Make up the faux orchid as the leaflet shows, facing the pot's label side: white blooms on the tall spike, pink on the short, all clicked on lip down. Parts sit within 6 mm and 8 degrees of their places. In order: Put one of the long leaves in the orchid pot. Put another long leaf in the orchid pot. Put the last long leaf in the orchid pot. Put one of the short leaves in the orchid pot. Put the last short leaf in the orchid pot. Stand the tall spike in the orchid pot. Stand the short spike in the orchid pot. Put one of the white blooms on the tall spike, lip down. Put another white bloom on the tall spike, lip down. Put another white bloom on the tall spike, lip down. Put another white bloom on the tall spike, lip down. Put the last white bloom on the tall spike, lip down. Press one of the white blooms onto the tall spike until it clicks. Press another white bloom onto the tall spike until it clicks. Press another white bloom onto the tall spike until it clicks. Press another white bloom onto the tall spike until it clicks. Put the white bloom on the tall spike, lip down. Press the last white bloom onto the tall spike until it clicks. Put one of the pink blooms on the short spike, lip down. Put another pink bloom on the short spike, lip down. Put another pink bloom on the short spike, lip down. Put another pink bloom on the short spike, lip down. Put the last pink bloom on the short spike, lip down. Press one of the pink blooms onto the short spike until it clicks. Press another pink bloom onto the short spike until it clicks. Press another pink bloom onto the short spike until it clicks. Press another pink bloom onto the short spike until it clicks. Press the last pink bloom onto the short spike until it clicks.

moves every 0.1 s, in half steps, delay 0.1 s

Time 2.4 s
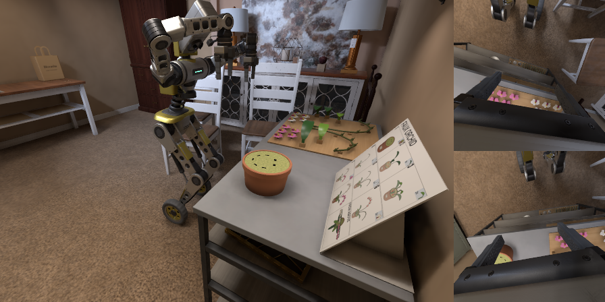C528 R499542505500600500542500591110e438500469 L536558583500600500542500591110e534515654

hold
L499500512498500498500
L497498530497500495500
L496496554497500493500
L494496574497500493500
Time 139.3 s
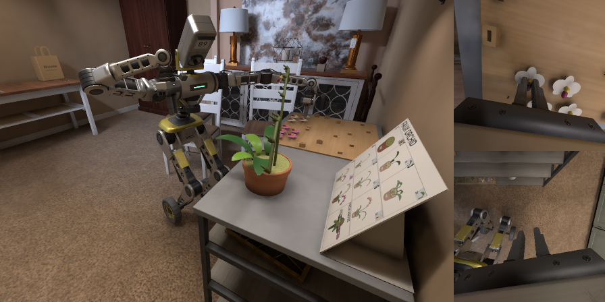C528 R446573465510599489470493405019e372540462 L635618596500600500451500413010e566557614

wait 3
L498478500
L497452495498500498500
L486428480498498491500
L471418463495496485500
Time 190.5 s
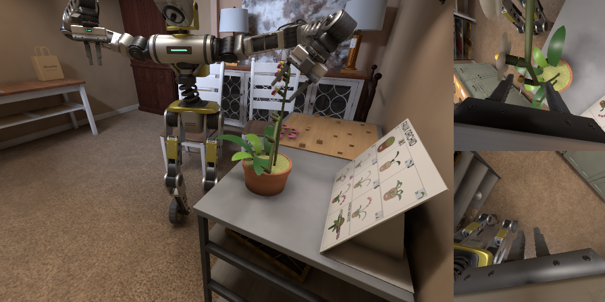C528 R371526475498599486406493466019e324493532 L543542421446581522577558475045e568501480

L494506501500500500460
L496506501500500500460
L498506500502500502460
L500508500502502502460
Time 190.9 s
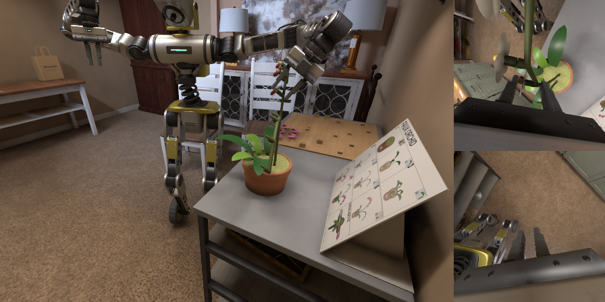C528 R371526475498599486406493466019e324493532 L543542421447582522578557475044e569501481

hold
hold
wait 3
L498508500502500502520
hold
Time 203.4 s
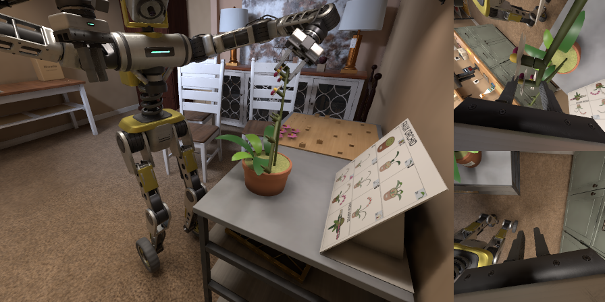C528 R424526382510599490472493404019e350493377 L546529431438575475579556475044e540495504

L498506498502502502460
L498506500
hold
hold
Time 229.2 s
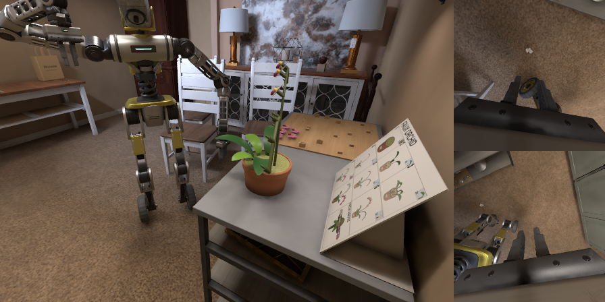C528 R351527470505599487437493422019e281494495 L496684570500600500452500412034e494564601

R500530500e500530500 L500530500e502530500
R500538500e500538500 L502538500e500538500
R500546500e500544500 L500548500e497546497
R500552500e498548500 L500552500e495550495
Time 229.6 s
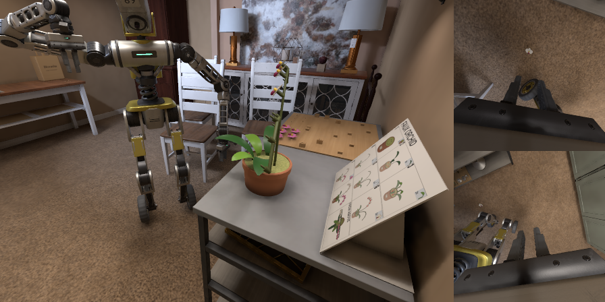C528 R351535470505599487437493422019e281501495 L496692570500600500452500412034e494572601

R500550500e498546500 L500550498e495548495
R500544500e500542500 L500544498e498544498
R500542500e500542500 L500542500e500542500
R500538500e500540500 L500538502e502540502
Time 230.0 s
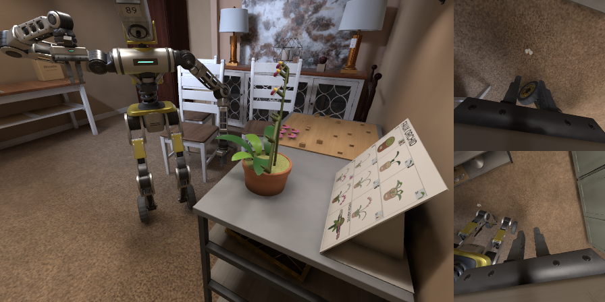C528 R351546470505599487437493422019e281511495 L496703570500600500452500412034e493582600

R500540500e500540500 L502540502e500540502
R500538500e500540500 L500540500e500540500
R500542500e500542500 L500542498e500542500
R500540500e500542500 L500540500e502540502
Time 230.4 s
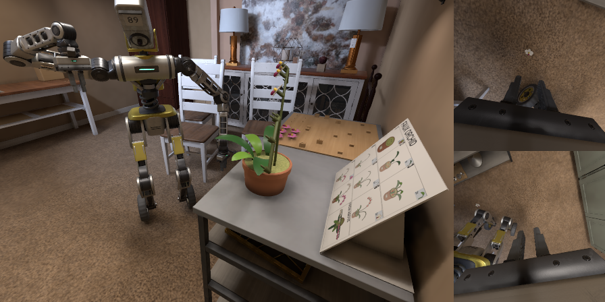C528 R351555470505599487437493423019e281520495 L496712570500600500452500412034e493591600

R500542500e500542500 L500540500e502540502
R500542500e500542500 L500542500e500542500
R500542500e500542500 L500542500e500542500
R500542500e500542500 L500542500e500542500
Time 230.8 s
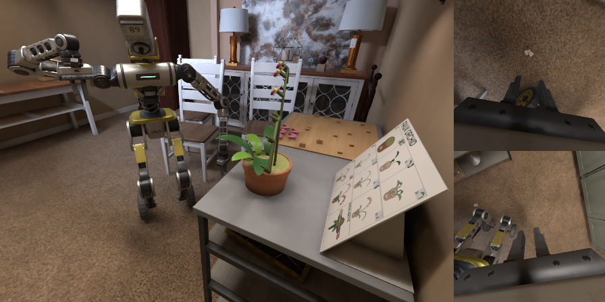C528 R351563470505599487437493422019e281529495 L496720570500600500452500412034e493600600

R500540500e500540500 L500540500e502540500
R500540500e500542500 L500542500e500542500
R500542500e500542500 L500542500e500542500
R500544500e500542500 L500542500e500542500
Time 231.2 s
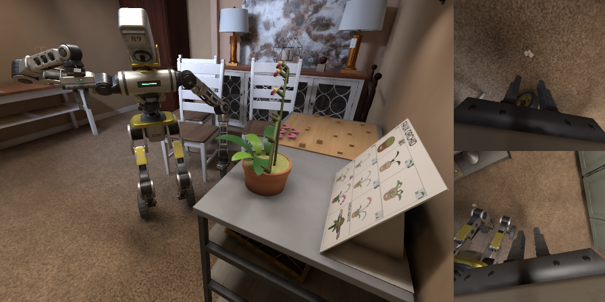C528 R351573470505599487437493423019e281538495 L496730570500600500452500412034e493609600

R500542500e500542500 L500542500e500542500
R500536500e500540500 L500538500e503538503
R500528500e502536500 L500528500e506532508
R500518500e502524500 L500518500e505520505
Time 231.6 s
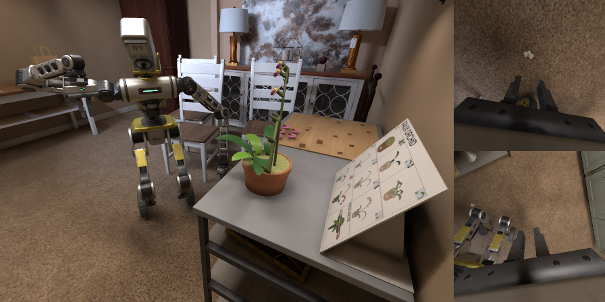C528 R351580470505599487437493423019e281546495 L496737570500600500452500412034e494617601

R500508500 L500508500
hold
hold
hold
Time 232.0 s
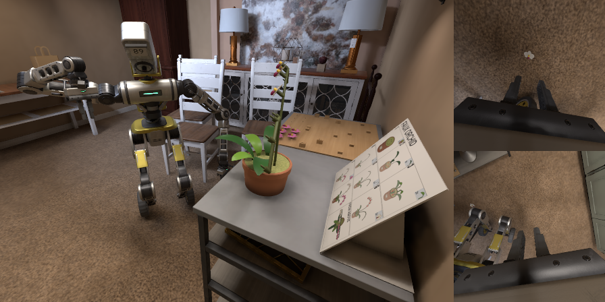C528 R351581470505599487437493422019e282547495 L496738570500600500452500412034e494618601

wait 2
R500506500e500506500 L500506500e500506500
R500516500e500516500 L500516500e500516500
R500526500e500526500 L500526500e500526500
R500534500e500534500 L500534500e500536500
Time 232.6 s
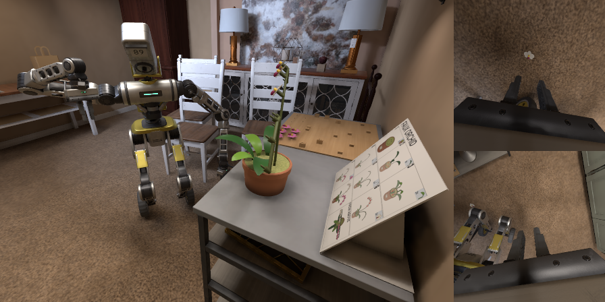C528 R351583470505599487437493422019e281550495 L496740570500600500452500412034e494621601

R500544500e500542500 L500544500e498544498
R500552500e498548500 L500552500e495550495
R500552500e498546500 L498552498e495550495
R500544500e500542500 L500544498e498544500
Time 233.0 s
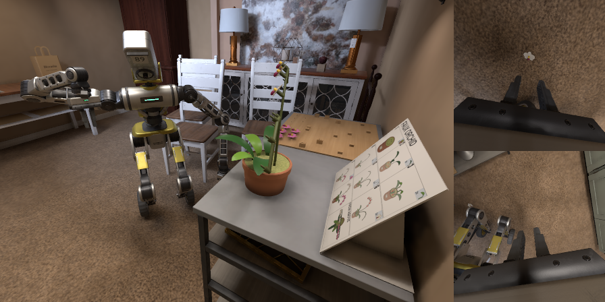C528 R351593470505599487437493422019e281560495 L496750570500600500452500412034e493631600

R500540500e500542500 L500540500e500542502
R500540500e500542500 L502542502e500540500
R500544500e500542500 L500544500e498542498
R502542500e500540500 L500540500e500540500
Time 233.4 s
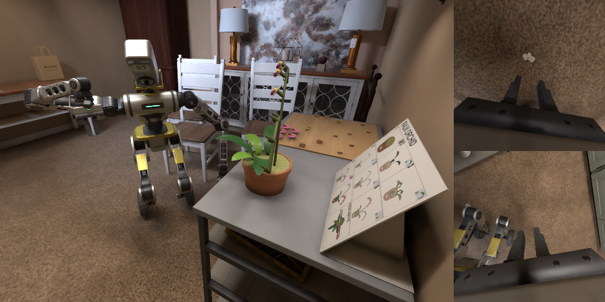C528 R351602470505599487437493422019e281569495 L496759570500600500452500412034e493640600

R500538500e500540500 L500538500e502538502
R500540500e500542500 L500540500e502540500
R500544500e500542500 L500544500e500544500
R500544500e500544500 L500544500e500544500
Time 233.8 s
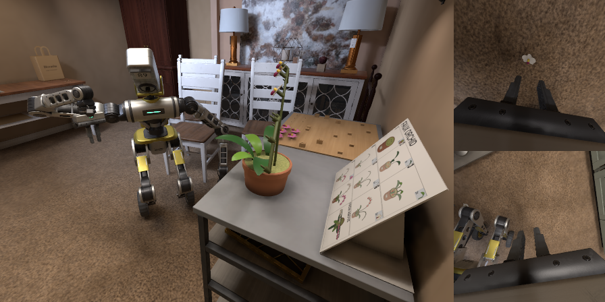C528 R351611470505599487437493422019e281578495 L496768570500600500452500412034e493649600

R500542500e500544500 L500544500e500544500
R500542500e500542500 L500542500e500542500
R500542500e500540500 L500540500e500540500
R500540500e500540500 L500538500e500538502
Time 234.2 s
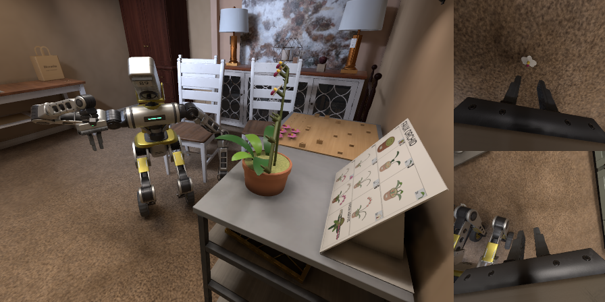C528 R351620470505599487437493422019e281587495 L496777570500600500452500412034e493658600

R500540500e500540500 L500540500e500540500
R500538500e500540500 L500540500e502540500
R500540500e500542500 L500542500e500542500
R500540500e500542500 L500540500e500540502
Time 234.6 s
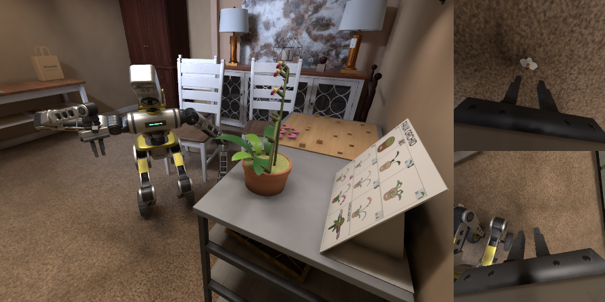C528 R351629470505599487437493423019e281596495 L496786570500600500452500412034e493667600

R500536500e502538500 L500534500e503536505
R500524500e502530500 L500524500e507526506
R500512500e502516500 L500514500e505514503
L500504500e502504500
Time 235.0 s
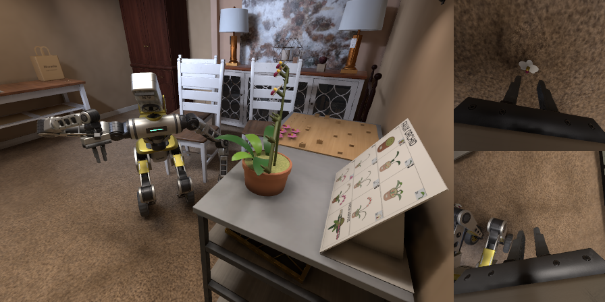C528 R351635470505599487437493422019e282602495 L496792570500600500452500412034e494672601

hold
hold
hold
hold
